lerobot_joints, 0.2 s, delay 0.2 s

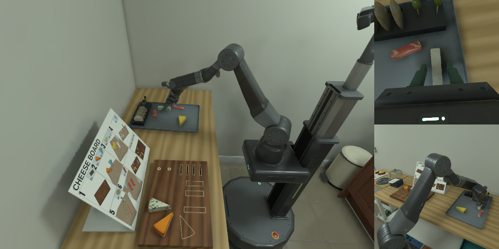R joints 26 50 68 18 34 -31, 670 -331 27, 51 -7 -86, -13 -99 0, 46. Torso joints 412. Base. Camera 516 774 782, 0 -78 -63, -100 -2 2
{"j1.pos": 26.4, "j2.pos": 49.8, "j3.pos": 67.8, "j4.pos": 17.6, "j5.pos": 33.7, "j6.pos": -31.2, "grip.pos": 41, "t1.pos": 411.9, "forward.pos": 0.0, "left.pos": 0.0, "turn_left.pos": 0.0}

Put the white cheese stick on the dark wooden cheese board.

{"j1.pos": 26.3, "j2.pos": 49.9, "j3.pos": 67.9, "j4.pos": 17.2, "j5.pos": 33.4, "j6.pos": -31.0, "grip.pos": 17, "t1.pos": 411.9, "forward.pos": 0.0, "left.pos": 0.0, "turn_left.pos": 0.0}
